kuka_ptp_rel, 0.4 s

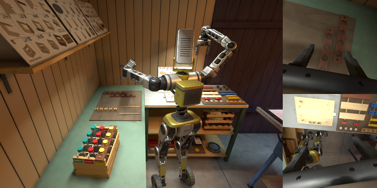R joints 6 138 22 89 -39 111 -164, 301 -355 506, 0 0 -100, 0 -100 0, 110. L joints 95 32 -95 58 -117 94 96, 615 358 219, 17 50 -85, 95 -32 0, 75. Torso joints 467. Base. Camera -934 639 826, 85 -27 -45, -31 -95 0

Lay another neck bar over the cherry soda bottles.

R: PTP_REL {A1 -0.09, A2 0.07, A3 0.04, A4 -0.04, A5 0.03, A6 -0.02, A7 0.01}
L: PTP_REL {A1 -1.71, A2 0.10, A3 -0.29, A4 0.16, A5 -0.52, A6 -1.51, A7 0.96}
